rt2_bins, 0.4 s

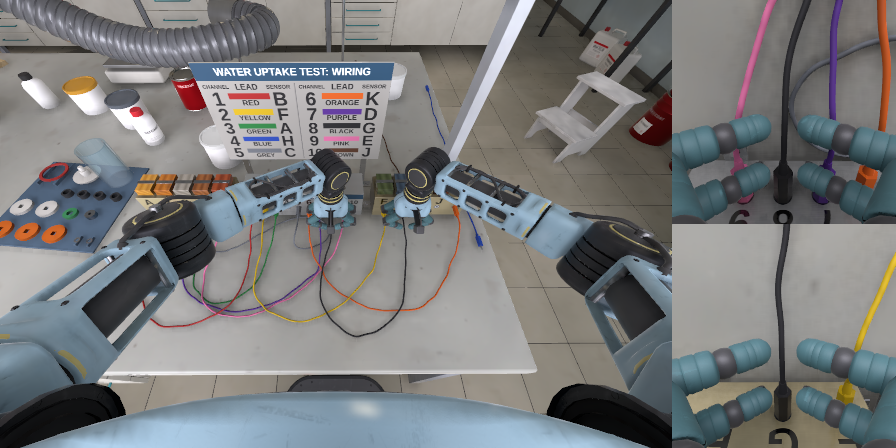R 529 -183 40, 7 0 -100, -1 100 0, 14, tips 19 -15 109, 19 15 109, -19 16 109, -19 -16 109. L 535 12 31, 7 0 -100, 0 100 0, 15, tips 19 15 109, 19 -15 109, -19 -17 109, -19 17 110. Base. Head 0 56. Camera 127 -1 644, 55 0 -83, 0 -100 0

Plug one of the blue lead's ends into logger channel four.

0 106 118 145 128 132 88 191 128 123 128 128 133 128 128 134 128 128 122 128 116 128 142 128 132 128 221 128 128 128 128 128 128 128 129 128 128 126 128 128 128 128 128 128
